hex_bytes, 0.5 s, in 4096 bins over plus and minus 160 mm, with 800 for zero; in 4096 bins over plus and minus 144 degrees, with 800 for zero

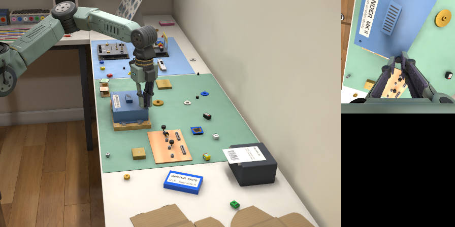R -81 705 1379, -1 100 0, 80 0 60, 14. Base. Camera 1578, 1 48 88, 100 -2 0

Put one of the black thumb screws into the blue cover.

80880A7FC7FA803B4EF7B800800800
